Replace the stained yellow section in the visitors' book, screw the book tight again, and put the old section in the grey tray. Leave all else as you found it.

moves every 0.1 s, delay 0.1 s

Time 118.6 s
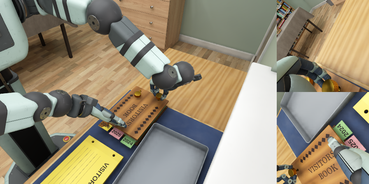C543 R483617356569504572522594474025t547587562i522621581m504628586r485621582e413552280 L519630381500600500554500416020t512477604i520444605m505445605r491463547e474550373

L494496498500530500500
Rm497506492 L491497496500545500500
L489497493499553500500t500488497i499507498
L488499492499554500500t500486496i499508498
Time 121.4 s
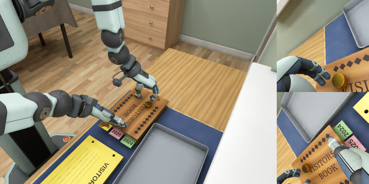C543 R483617356569503572522594474025t547587562i522621581m504629586r485621582e413552280 L504629382499600498400499505034t512484605i521437605m505437605r491465549e471512392

L480495535496504502500m500498500r500501505
L483496528497503502500r500501503
L488496520497502502500r500500502
L494498510
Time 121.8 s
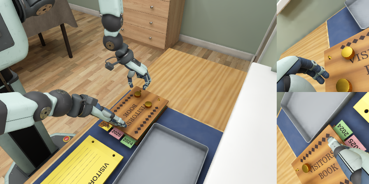C543 R483617356569504572522594474026t547587562i522621581m504629585r485621582e413552280 L497627394496600493401496510037t513486605i520435605m505435605r491466554e473509409

Rm496506492 Lr500500501
hold
L499499500
hold
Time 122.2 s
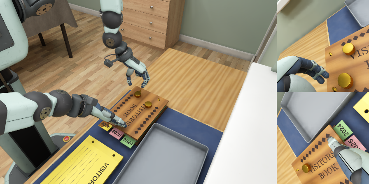C543 R483616356569504572522594474025t547587562i522621581m504629586r485621582e413552280 L497627395495600492401496510038t513486605i520435605m505435605r491466555e473509411

hold
Lt513495500i501491500m500496501r500500501
Lt535477494i502473496m500486502r500501513
Lt543459481i502455484m500458496r497479540
